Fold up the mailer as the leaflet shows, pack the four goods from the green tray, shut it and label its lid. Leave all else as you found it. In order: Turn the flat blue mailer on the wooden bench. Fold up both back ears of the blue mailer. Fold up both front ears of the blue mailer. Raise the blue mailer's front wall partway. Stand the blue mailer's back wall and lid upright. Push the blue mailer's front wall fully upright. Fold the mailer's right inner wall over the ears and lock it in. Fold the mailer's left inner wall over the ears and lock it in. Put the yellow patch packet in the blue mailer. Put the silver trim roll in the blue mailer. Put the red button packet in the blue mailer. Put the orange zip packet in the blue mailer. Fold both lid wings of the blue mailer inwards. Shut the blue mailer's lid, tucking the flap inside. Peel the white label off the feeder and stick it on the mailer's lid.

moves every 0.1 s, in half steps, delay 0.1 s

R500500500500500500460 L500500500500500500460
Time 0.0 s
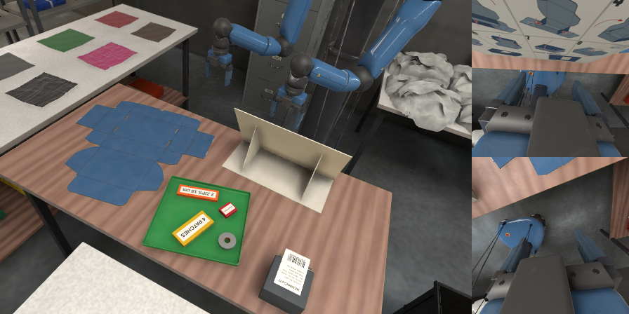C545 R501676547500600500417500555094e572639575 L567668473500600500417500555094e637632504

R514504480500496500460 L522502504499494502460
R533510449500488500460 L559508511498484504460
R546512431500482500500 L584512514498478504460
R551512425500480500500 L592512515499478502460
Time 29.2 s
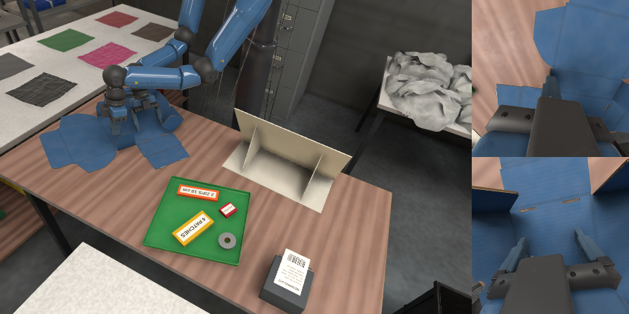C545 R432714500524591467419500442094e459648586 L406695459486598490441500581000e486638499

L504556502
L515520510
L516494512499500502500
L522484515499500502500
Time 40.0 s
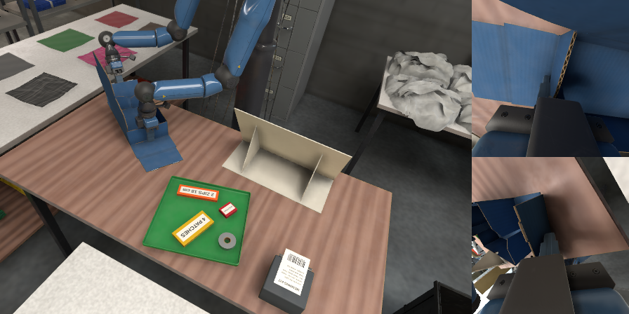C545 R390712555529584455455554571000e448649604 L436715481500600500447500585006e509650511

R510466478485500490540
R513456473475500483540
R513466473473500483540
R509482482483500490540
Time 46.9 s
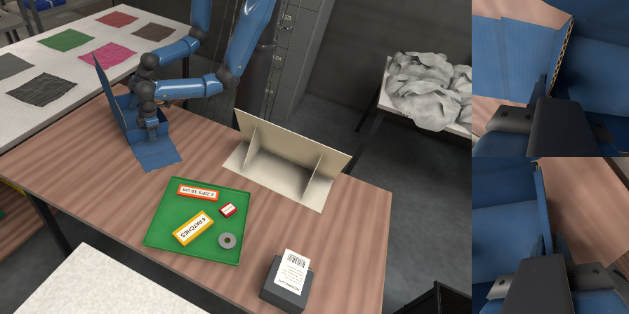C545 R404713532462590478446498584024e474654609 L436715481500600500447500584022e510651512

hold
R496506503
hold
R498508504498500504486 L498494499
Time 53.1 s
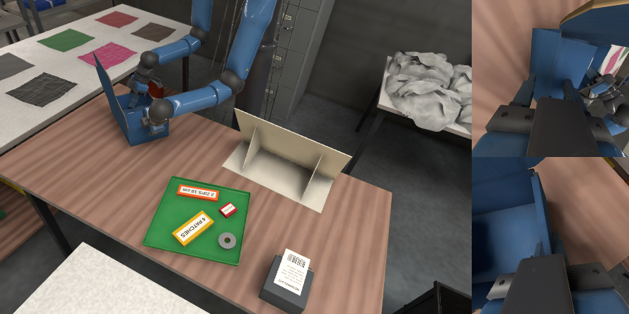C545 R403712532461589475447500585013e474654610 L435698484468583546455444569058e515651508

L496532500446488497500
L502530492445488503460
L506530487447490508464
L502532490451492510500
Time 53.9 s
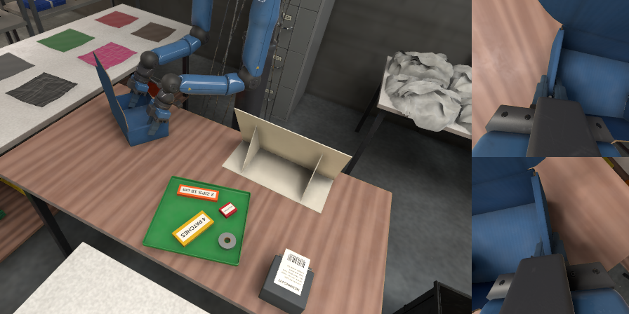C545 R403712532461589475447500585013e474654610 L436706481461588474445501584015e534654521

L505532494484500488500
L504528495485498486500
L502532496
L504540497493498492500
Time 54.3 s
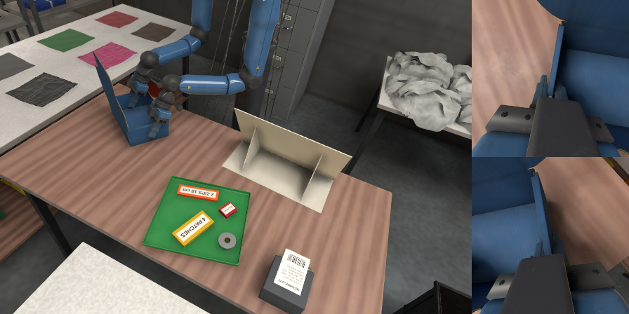C545 R403712532461589475447500585013e474654610 L436708480465587465446512584016e533654521

L504550497
L504558497495498491510
L504558497494496488507
L504552497
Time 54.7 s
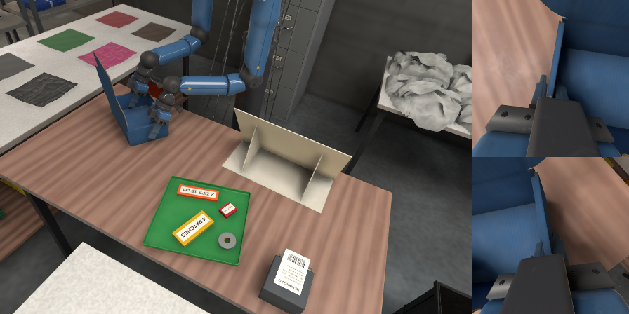C545 R403712532461589475447500585013e474654610 L436711480464587467447510584017e533654521

L504550497492498489500
L501540498496498494500
L497520501508496506500
L495506502517496515500
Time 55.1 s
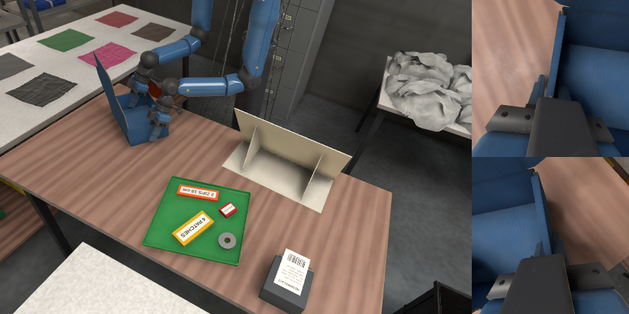C545 R403712532461589475447500585013e474654610 L437713480467589469448510585024e532654521

L496502500511496514500
hold
hold
R498502499500500500500
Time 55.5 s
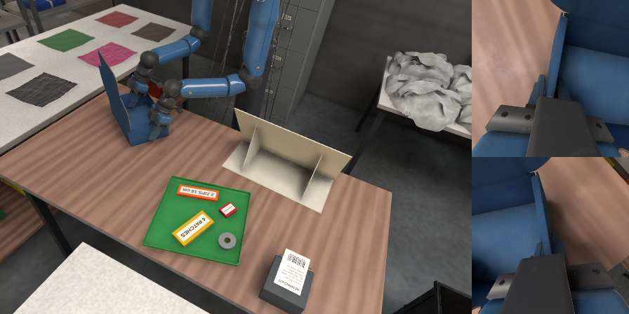C545 R403712532461589475446500584013e474654610 L436712481461589475446500584024e534654521

hold
hold
hold
hold
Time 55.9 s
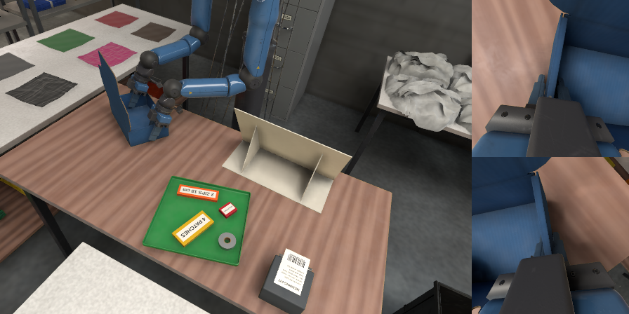C545 R403712532461589475446500584013e474654610 L436712481461589475446500584024e534654521

R500500500500500500500
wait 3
R501500498500500500513
hold
hold
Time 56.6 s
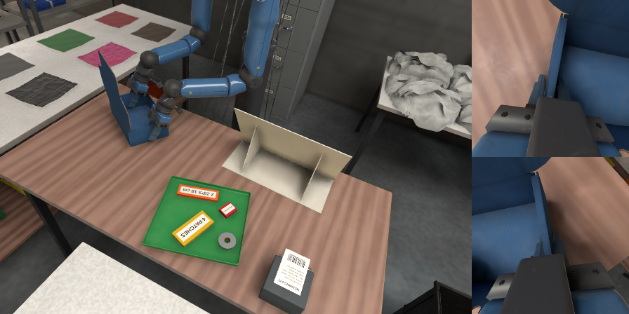C545 R403712532461589475446500584013e474654610 L436712481461589475446500584024e534654521

hold
R500500500 L504500497501500498500
R507484508504500497500 L517462506506500492500
R517462515506500492500 L531418515509500486540
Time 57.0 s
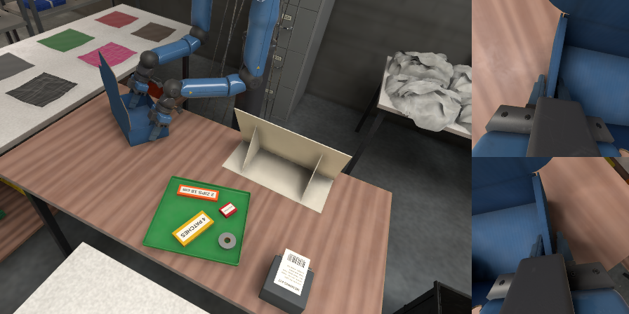C545 R403712532462589475446500584026e474654611 L437711481463590476446500584024e535654521

R524444516507500490500 L541396517510500483540
R526434515508500488500 L541400506513500482540
R524430514509500486500 L535436459509498486540
R518432513508498488514 L530474410506494492528
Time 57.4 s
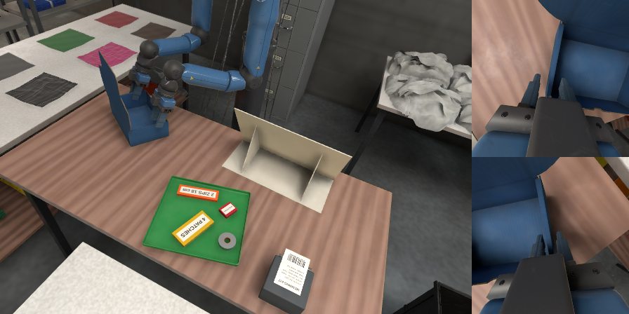C545 R409699536469593480446500584026e474654610 L445690483473595483446500584054e532654521

R504452515504488491500 L527494387504492495500
R492472521502478492500 L526500384503494495500
R483486525499472493500 L526502386502494496500
R477494529498470495500 L526506386502494496500
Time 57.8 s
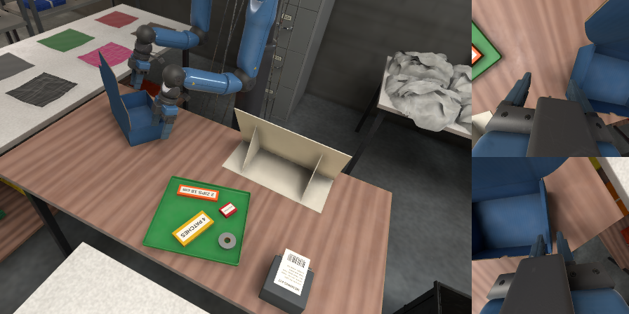C545 R409689540478595480437502577030e473654610 L451689459477596485442499581075e524653514

R475498530498468495500 L526512386502494496500
R475498528498468495500 L523516387502494496500
R476498526500468496500 L522518384502494496500
R476498526500470496500 L520520383502494496500
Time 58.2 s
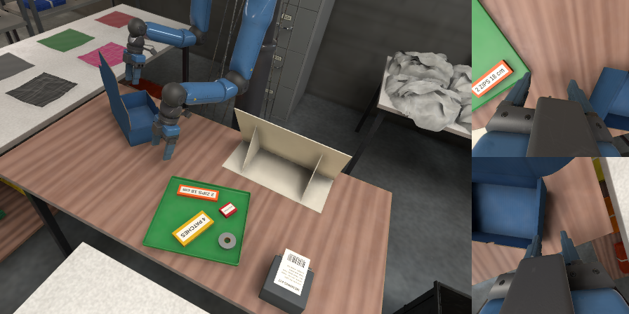C545 R404688546487596474420506560040e471654609 L456692434480597486438499579075e517650501

R475498528497470496500 L521520386500492496500
R475498528497468496500 L521518386500492496500
R475496528498468495500 L521518386502494496500
R475498528500470496500 L523520387502494496500
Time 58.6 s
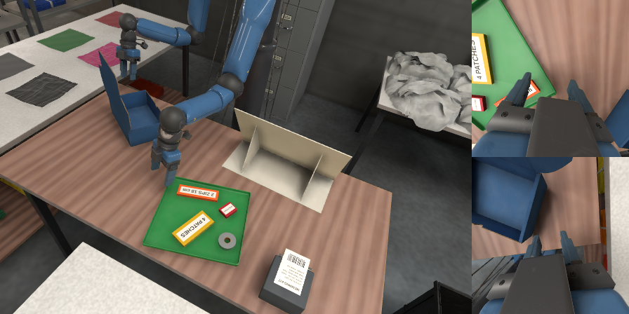C545 R398688552497595470408510539040e466653607 L461696409484598487434499575075e511643483

R475498528500470496500 L530520390502494496500
R475498528498468495500 L541520395502494496500
R475496528498468495500 L565518416502492496500
R477496529498468495500 L589518438502492496500
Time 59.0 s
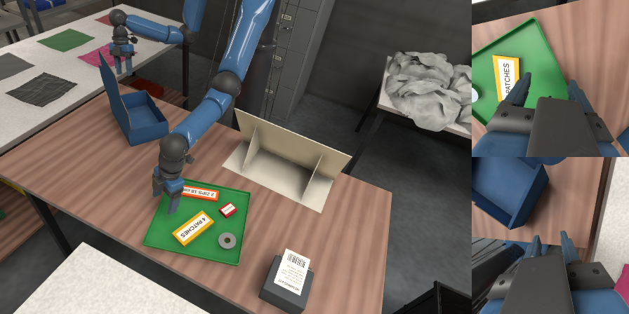C545 R392687558509595470402514516040e458652605 L469701386487599489431499572075e509630464

R477496529498468495500 L607518462502494496500
R478498527499472497500 L605514479502494496500
R488498516498484499500 L565508493
R496498505500494500500 L521502497
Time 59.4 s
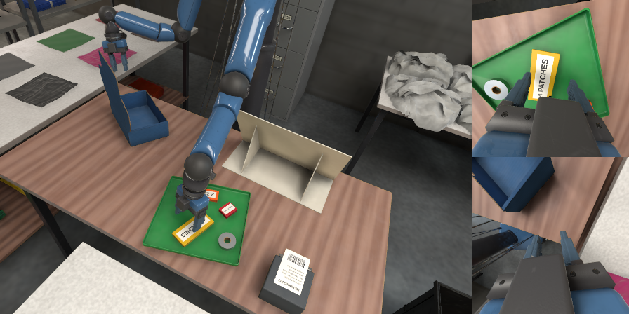C545 R388687564518594471402517494040e451650605 L491705379490599490427499569075e517629460

L500500500498500499500
R500502500
hold
hold
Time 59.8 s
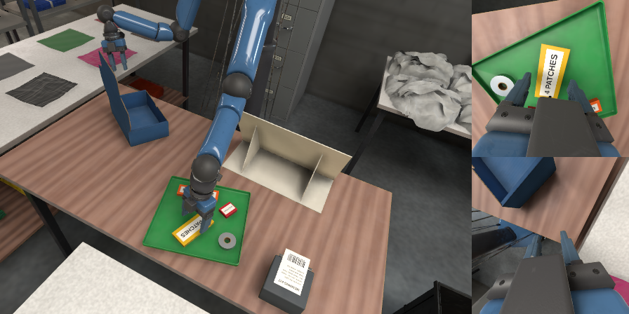C545 R387687564519594472402517492040e451650604 L492705379490599490427500569075e517630461

hold
R502498501 L502498501
R503498504 L502496501
R503498504 L502498501
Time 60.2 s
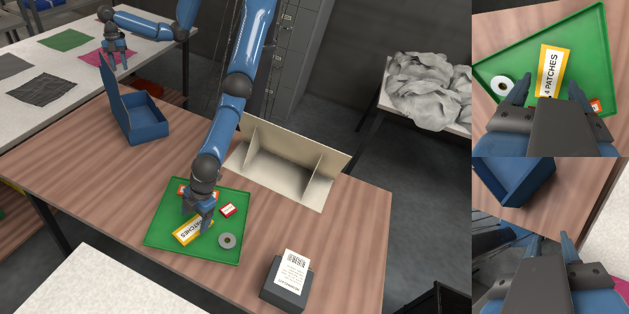C545 R388687564518594472402517492040e451650605 L492705379490599490427500569075e517630461

hold
L502500501
hold
L500504500
L498524499
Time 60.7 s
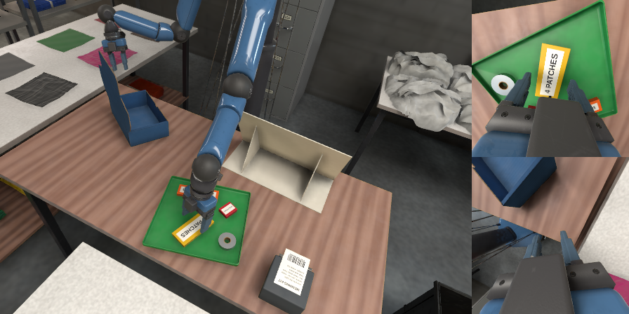C545 R388686565518594471402517493040e451650605 L492705379490599489427500569075e517630461

L496544498500500500497
L496544498
L498530499
L500514500
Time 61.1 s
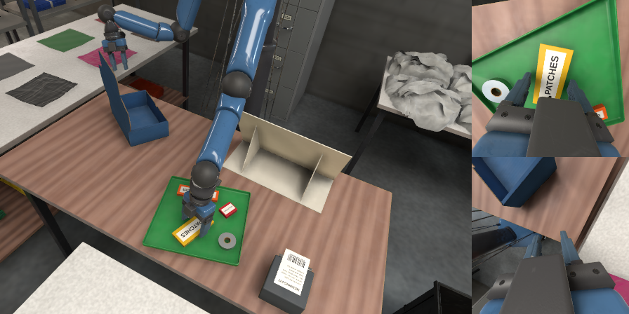C545 R388686565518594472402517493040e451650605 L492713379490599490427500569075e516625456

hold
L500498500500500500497
hold
L500500500500500500497
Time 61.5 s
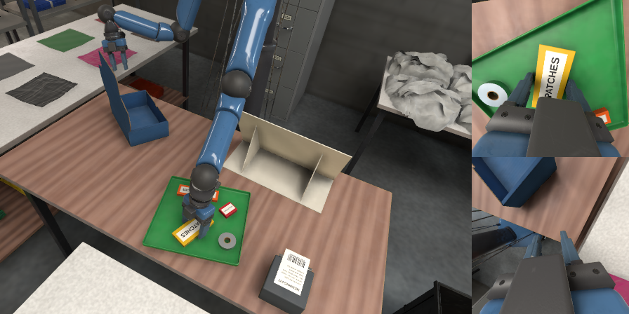C545 R388686565518594471402517492040e451650605 L491714378490599490427500569069e516625456

hold
L502500501500500500497
hold
L500500500500500500497
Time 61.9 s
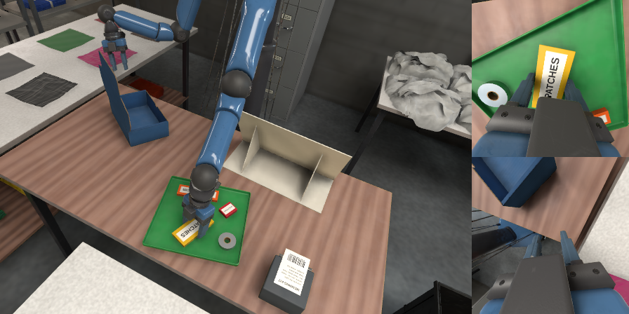C545 R388686565518594472402517493040e451650605 L492714379490599490427500569063e516625456

hold
L499500502500500500497
hold
hold
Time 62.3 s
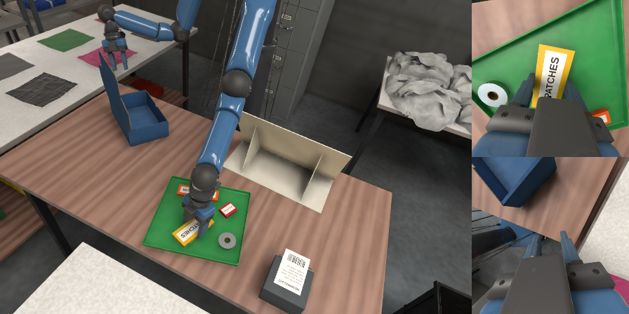C545 R388686565518594472402517493040e451650605 L491714379490599490427500569059e516625456

hold
hold
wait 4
L479460501500494500500
L455424507500486500500
